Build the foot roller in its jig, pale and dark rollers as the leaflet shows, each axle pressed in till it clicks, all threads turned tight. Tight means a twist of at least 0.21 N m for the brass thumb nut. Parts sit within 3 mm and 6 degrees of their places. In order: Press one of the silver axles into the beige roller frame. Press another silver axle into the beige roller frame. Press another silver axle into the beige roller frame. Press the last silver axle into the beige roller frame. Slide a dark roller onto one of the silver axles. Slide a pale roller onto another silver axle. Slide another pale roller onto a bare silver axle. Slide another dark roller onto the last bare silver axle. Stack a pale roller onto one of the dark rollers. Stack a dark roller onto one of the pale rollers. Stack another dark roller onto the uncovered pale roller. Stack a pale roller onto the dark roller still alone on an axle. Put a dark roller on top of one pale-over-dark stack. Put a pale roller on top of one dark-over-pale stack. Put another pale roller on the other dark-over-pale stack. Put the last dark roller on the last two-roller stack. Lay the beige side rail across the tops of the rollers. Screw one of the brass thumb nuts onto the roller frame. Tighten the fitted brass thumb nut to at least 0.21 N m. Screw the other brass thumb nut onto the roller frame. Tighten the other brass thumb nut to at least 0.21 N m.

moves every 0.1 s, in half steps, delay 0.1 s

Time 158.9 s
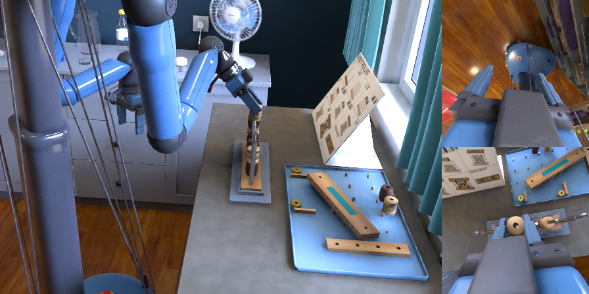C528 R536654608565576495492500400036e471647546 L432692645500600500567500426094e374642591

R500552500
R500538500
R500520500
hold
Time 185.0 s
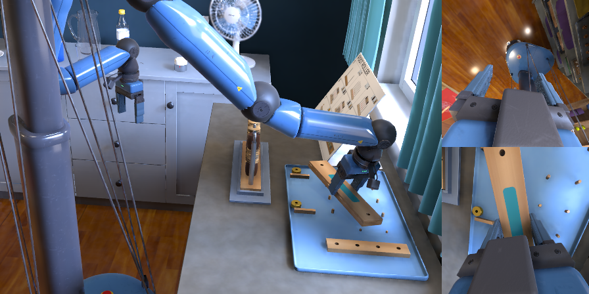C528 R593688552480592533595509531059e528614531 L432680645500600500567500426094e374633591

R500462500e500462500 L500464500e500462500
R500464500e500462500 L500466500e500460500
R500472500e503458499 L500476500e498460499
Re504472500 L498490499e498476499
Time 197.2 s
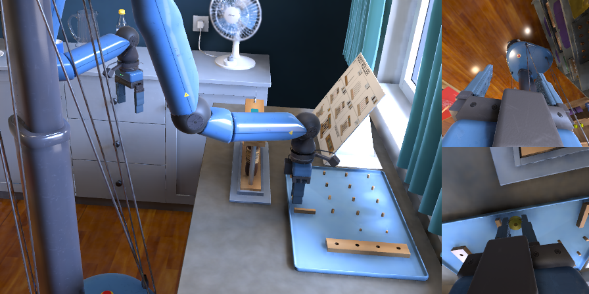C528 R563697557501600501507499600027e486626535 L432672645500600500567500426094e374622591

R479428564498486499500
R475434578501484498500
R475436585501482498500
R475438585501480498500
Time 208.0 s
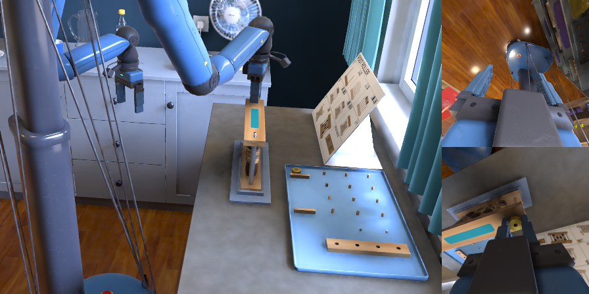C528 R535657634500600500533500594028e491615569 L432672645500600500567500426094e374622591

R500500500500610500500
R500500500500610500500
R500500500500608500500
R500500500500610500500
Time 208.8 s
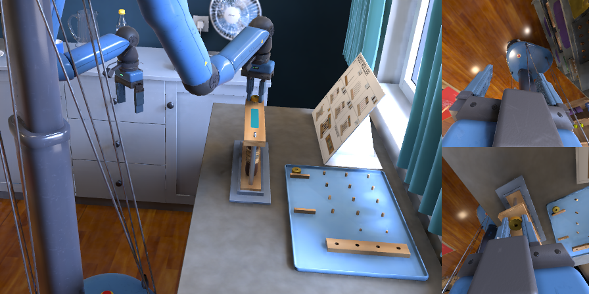C528 R535657634500600500590500457028e492615569 L432672645500600500567500426094e374622591

R498500499500608500500
R500500500500610500500
R500500500500610500500
R500500500500610500500
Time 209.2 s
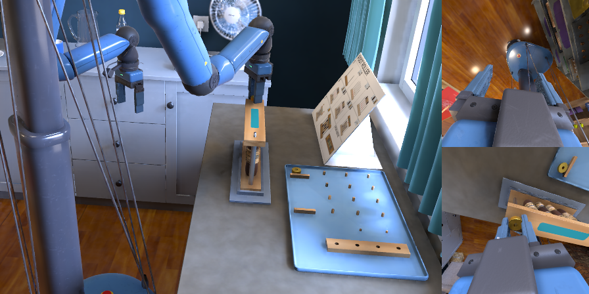C528 R535657634500600500529500404027e491615569 L432672645500600500567500426094e374622591

R500500500500610500500
R500500500500610500500
R500500500500610500500
R500500500500610500500
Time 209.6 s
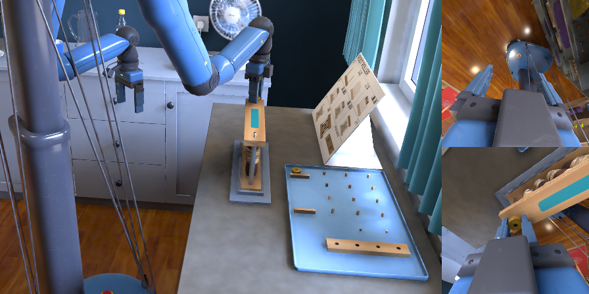C528 R535657634500600500448500414027e491615569 L432672645500600500567500426094e374622591

R500500500500610500500
R500500500500610500500
R500500500500608500500
R500500500500610500500
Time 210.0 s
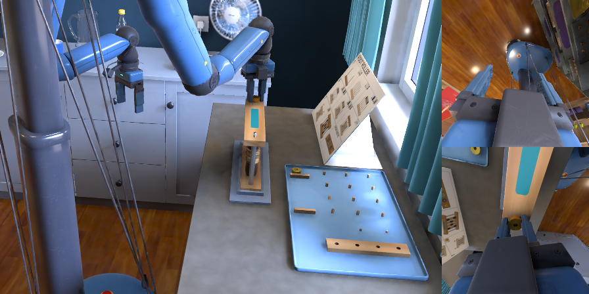C528 R535657634500600500402500481027e491615569 L432672645500600500567500426094e374622591

R498500499500602500510
R498500499500562500500
R498500499500514500500
R498500499500456500500
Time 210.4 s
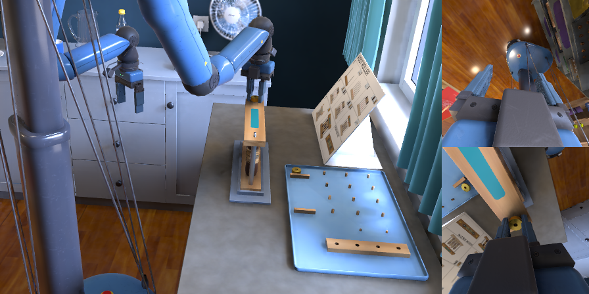C528 R535657634500600500408500538027e491615569 L432672645500600500567500426094e374622591

R498500499500412500500
R500498500500394500500
R502500501500392500500
R502500501500390500500
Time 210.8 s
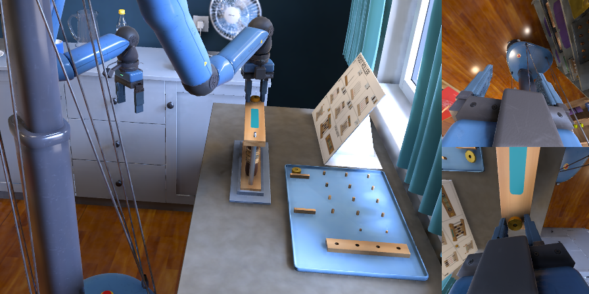C528 R535657633500600500403500475037e491615569 L432672645500600500567500426094e374622591

R500500500500390500500
R500498500500390500500
R499498497500390500500
R500500500500392500500
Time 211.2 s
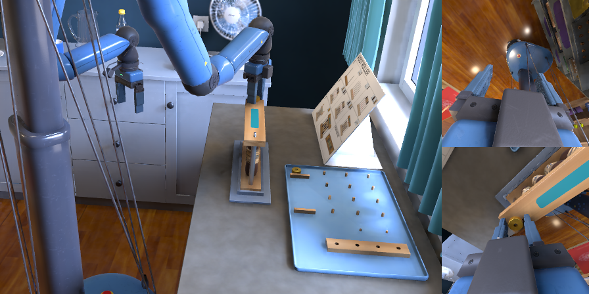C528 R535657634500600500454500411037e491615569 L432672645500600500567500426094e374622591

R500500500500392500500
R500498500500390500500
R500500500500390500500
R500500500500390500500
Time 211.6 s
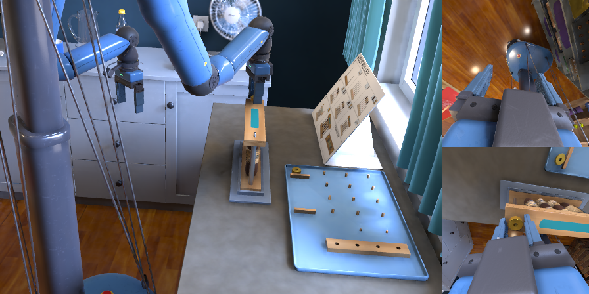C528 R535657634500600500535500406037e491615569 L432672645500600500567500426094e374622591

R500500500500390500500
R500500500500392500500
R500500500500392500500
R500498500500390500500
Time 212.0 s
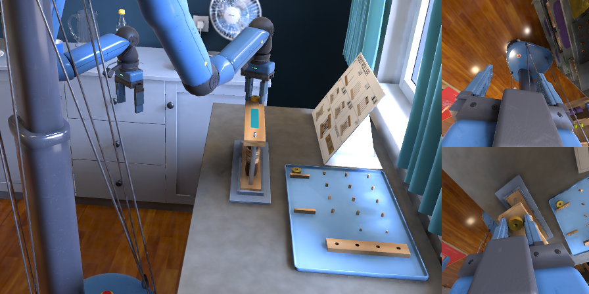C528 R535657634500600500593500463037e491615569 L432672645500600500567500426094e374622591

R500498500500390500500
R498500499501390498500
R499500497501392498500
R501500498500392500500
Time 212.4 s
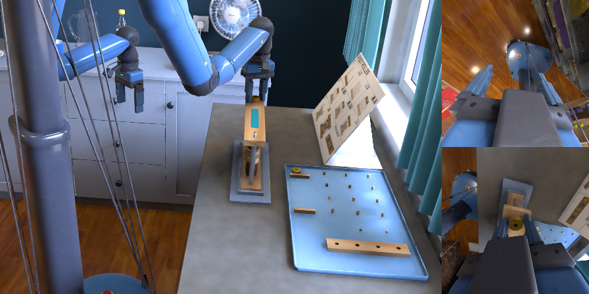C528 R535657633500600501590500544037e491615569 L432672645500600500567500426094e374622591

R500498500500390500500
R500500500500390500500
R500500500498390499500
R500500500501390498500
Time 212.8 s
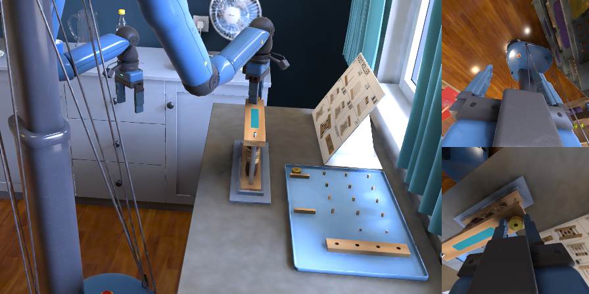C528 R535657633500600500527500596037e491615569 L432672645500600500567500426094e374622591

R500500500501398498483
R500500500500438500500
hold
R500498500500498500500
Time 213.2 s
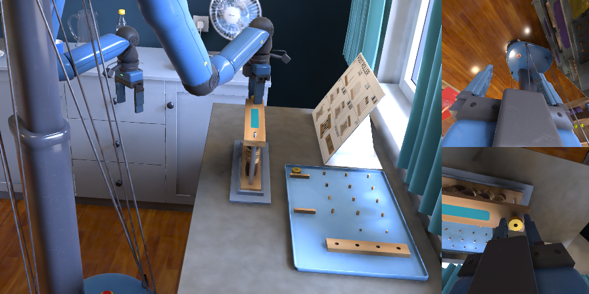C528 R535657634500600500469500595037e491615569 L432672645500600500567500426094e374622591

hold
hold
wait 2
R498500499500546500504
R498500499500592500500
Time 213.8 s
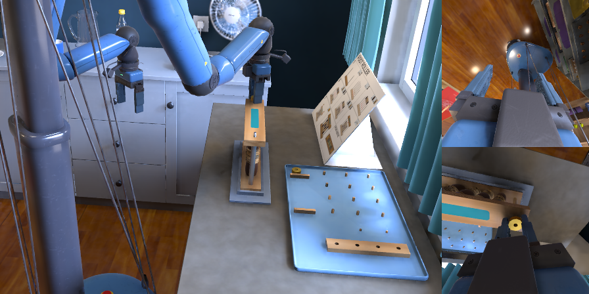C528 R535657634500600500469500595028e491615569 L432672645500600500567500426094e374622591

R498500499500608500500
R500500500500610500500
R500500500500610500500
R500500500500610500500
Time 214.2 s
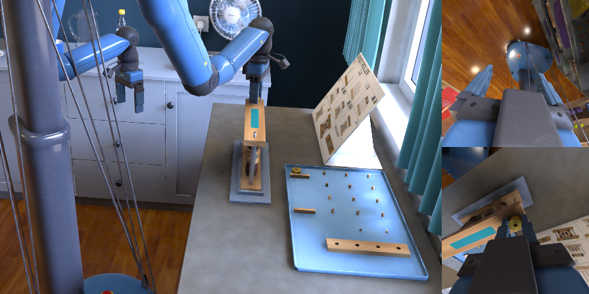C528 R535657634500600500543500590028e491615569 L432672645500600500567500426094e374622591

R500500500500608500500
R500500500500610500500
R500500500502610501500
R500500500502610501500
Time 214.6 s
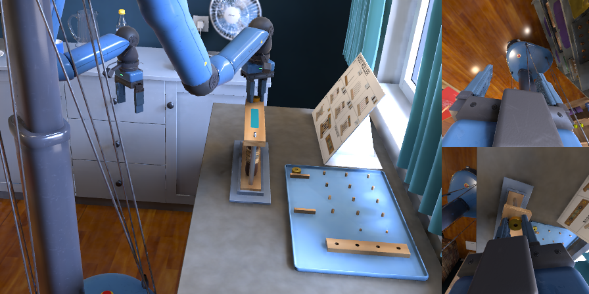C528 R535657634500600500596500528028e491615569 L432672645500600500567500426094e374622591

R500500500500610500500
R500500500499610502500
R500500500500608500500
R500500500500608500500
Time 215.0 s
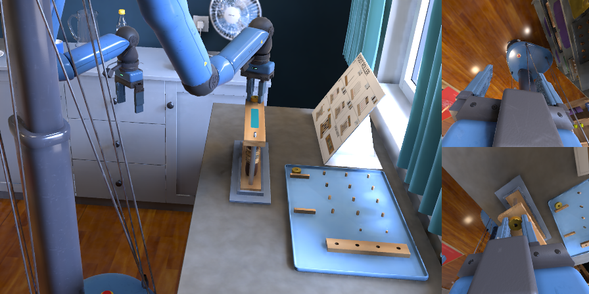C528 R535657634500600500585500448027e491615569 L432672645500600500567500426094e374622591

R500500500502610501500
R500500500500610500500
R500500500500610500500
R500500500502610501500
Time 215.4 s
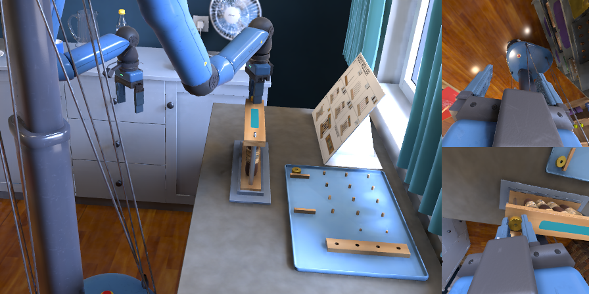C528 R535657634500600500519500402027e491615569 L432672645500600500567500426094e374622591

R500500500502610501500
R500500500500608500500
R500500500500610500500
R500500500502610501500
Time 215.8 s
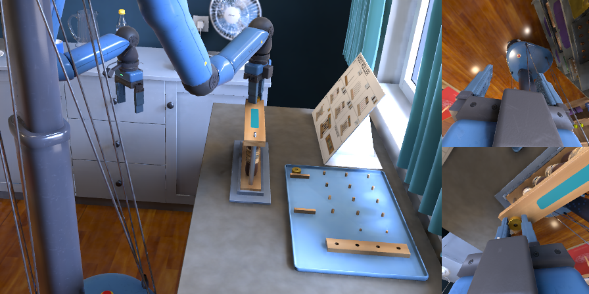C528 R535657634500600500440500420027e491615569 L432672645500600500567500426094e374622591

R500500500502610501500
R500500500500610500500
R500500500500610500500
R500500500500602500510
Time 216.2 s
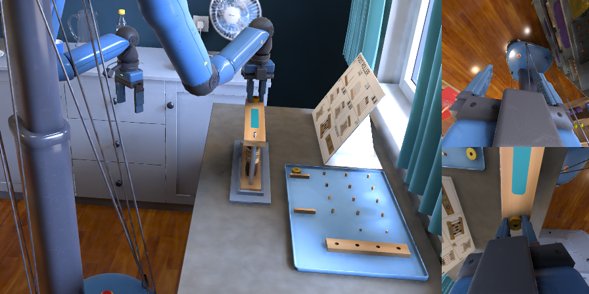C528 R535657634500600500400500491027e491615569 L432672645500600500567500426094e374622591

R500500500500562500500
R500500500500514500500
R500500500500456500500
R500500500500412500500
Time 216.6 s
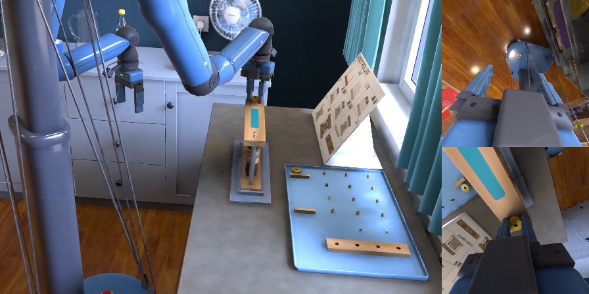C528 R535657634500600500407500537029e491615569 L432672645500600500567500426094e374622591

R498498499500394500500
R498498499500390500500
R500500500500390500500
R500500500500390500500
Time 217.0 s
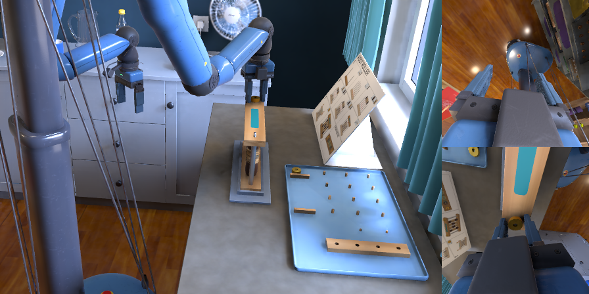C528 R535657633500600500406500465037e491615569 L432672645500600500567500426094e374622591

R500500500500392500500
R500500500500392500500
R500500500500390500500
R500498500500390500500
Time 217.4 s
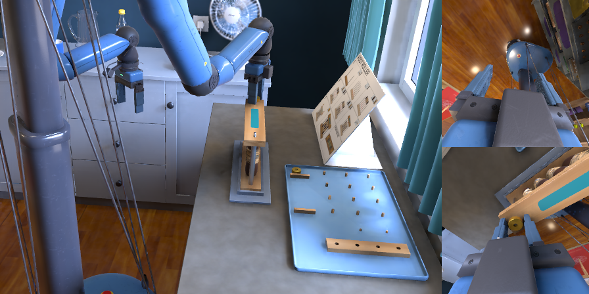C528 R535657634500600500463500407037e491615569 L432672645500600500567500426094e374622591

R500498500500392500500
R500500500500390500500
R501500498500390500500
R501500498500390500500
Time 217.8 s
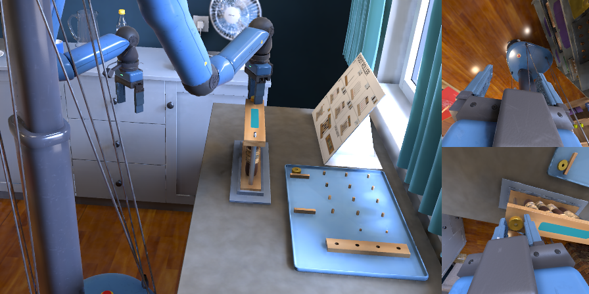C528 R535657634500600500544500410037e491615569 L432672645500600500567500426094e374622591

R500500500500390500500
R498500499500392500500
R500498500500392500500
R500498500500390500500
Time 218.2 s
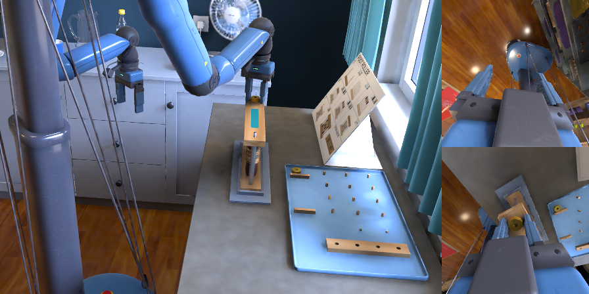C528 R535657633500600500596500473037e491615569 L432672645500600500567500426094e374622591

R500500500501390498500
R500500500501392498500
R500500500500392500500
R500498500500390500500
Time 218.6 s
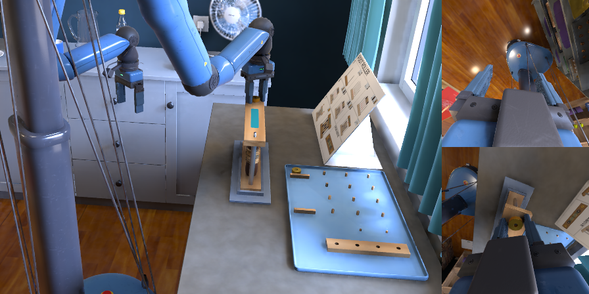C528 R535657633500600500585500553037e491615569 L432672645500600500567500426094e374622591

R498500499500390500500
R498500499501390498500
R500500500501390498500
R500498500500398500483
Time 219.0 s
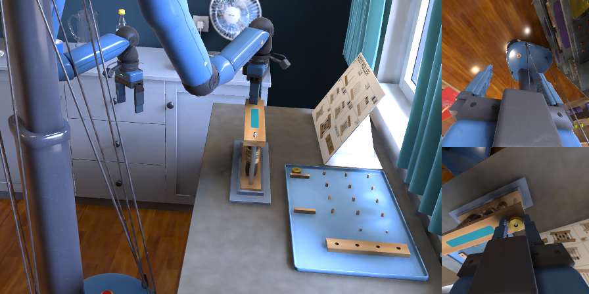C528 R535657633500600500517500598037e491615569 L432672645500600500567500426094e374622591

R500498500500438500500
R500500500500480500500
hold
hold
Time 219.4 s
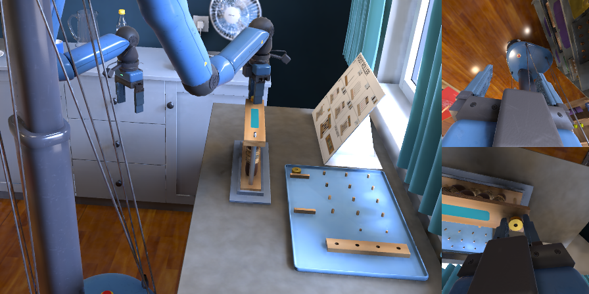C528 R535657634500600500469500595028e491615569 L432672645500600500567500426094e374622591

hold
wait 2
R500500500500546500504
R500500500500592500500
R500500500500608500500
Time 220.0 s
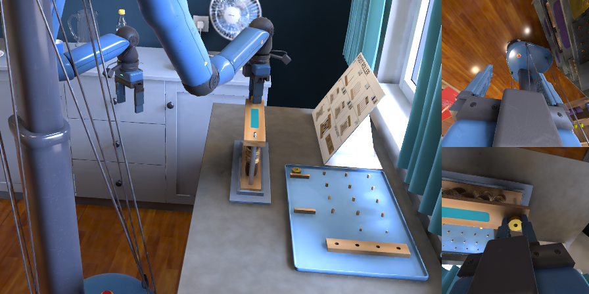C528 R535657634500600500483500599027e491615569 L432672645500600500567500426094e374622591

R500500500500610500500
R500500500500608500500
R500500500500610500500
R501500498500610500500
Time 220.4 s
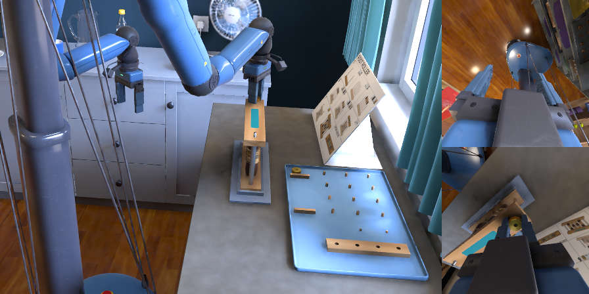C528 R535657634500600500561500579027e491615569 L432672645500600500567500426094e374622591

R501500498500610500500
R500500500500610500500
R498500499500608500500
R498500499500608500500
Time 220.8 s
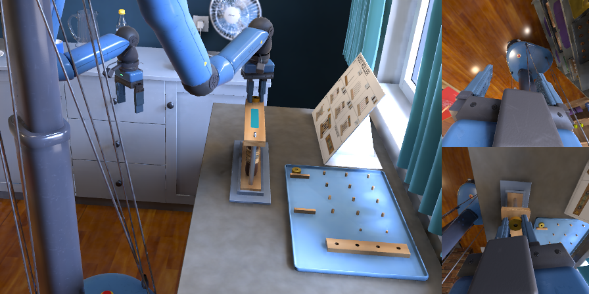C528 R535657634500600500600500507027e491615569 L432672645500600500567500426094e374622591

R498500499502610501500
R498500499502610501500
R498500499499610502500
R498500499499608502500
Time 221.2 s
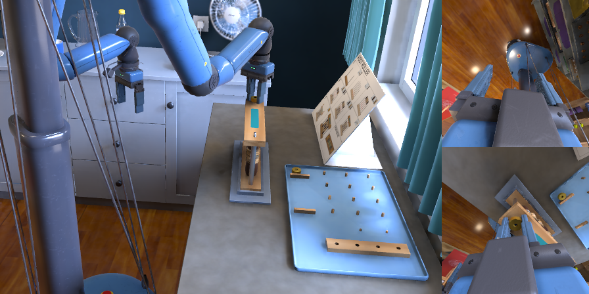C528 R535657634501600500573500431027e491615569 L432672645500600500567500426094e374622591

R498500499502610501500
R498500499502610501500
R498500499502610501500
R498500499502610501500
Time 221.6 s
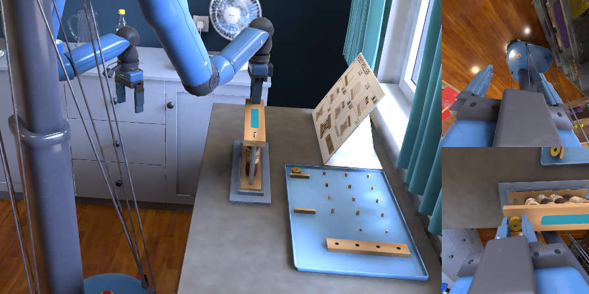C528 R536658634500600500498500400027e491615569 L432672645500600500567500426094e374622591

R498500499502608501500
R498500499502610501500
R500500500502610501500
R500500500502610501500
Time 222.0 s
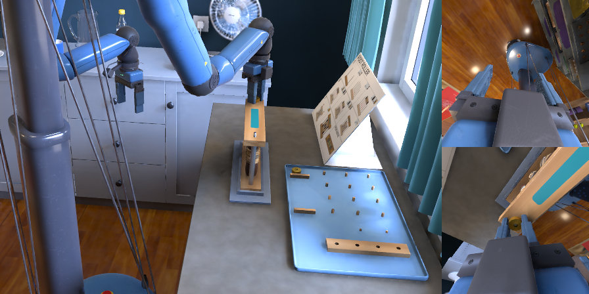C528 R535658633500600500424500435027e491615569 L432672645500600500567500426094e374622591

R500500500500608500500
R500500500500608500500
R500500500500602500510
R500500500500564500500
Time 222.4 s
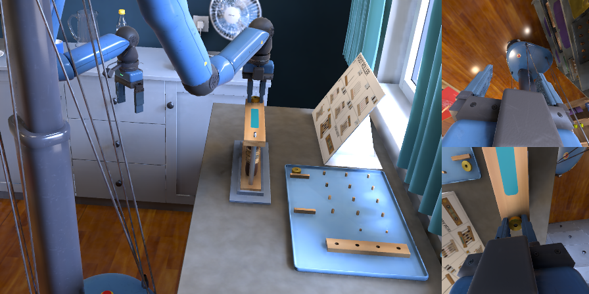C528 R535658633500600500401500512027e491615569 L432672645500600500567500426094e374622591

R500500500500514500500
R500500500500460500500
R500500500500418500500
R500500500500402500500
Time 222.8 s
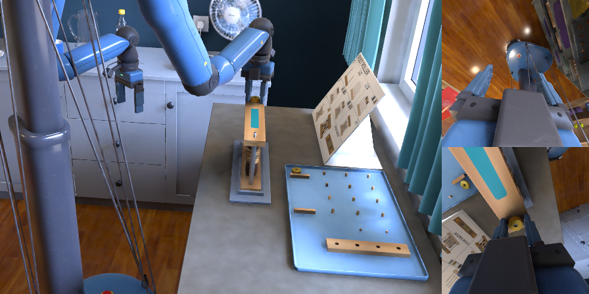C528 R535658633500600500403500526037e491615569 L432672645500600500567500426094e374622591

R500500500500400500500
R500498500500398500500
R500498500500398500500
R500500500500400500500
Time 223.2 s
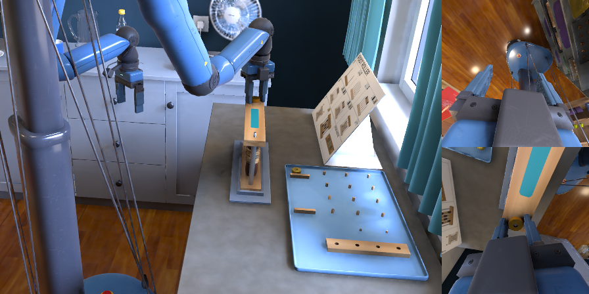C528 R535658633500600500412500452037e491615569 L432672645500600500567500426094e374622591

R500500500500400500500
R498500499500398500500
R498500499500398500500
R500500500500398500500
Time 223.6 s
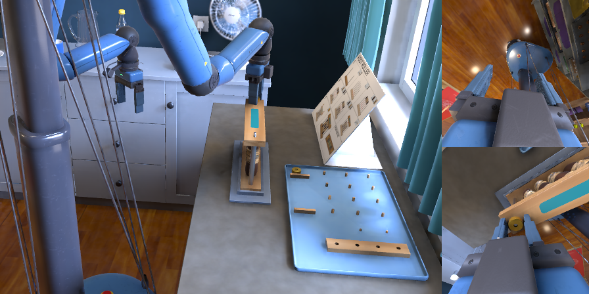C528 R535658633500600500470500404037e491615569 L432672645500600500567500426094e374622591

R500498500500398500500
R500498500500400500500
R500500500500400500500
R500500500500400500500
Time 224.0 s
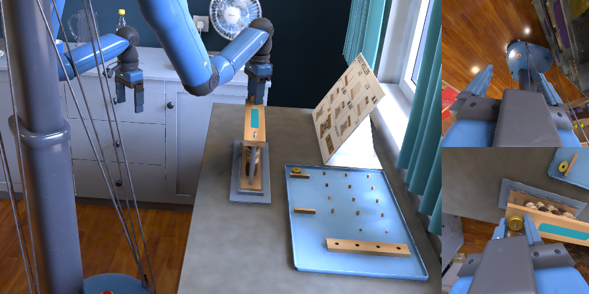C528 R535658633500600500546500411037e491615569 L432672645500600500567500426094e374622591

R500500500500400500500
R500500500500398500500
R500500500500398500500
R500498500500400500500
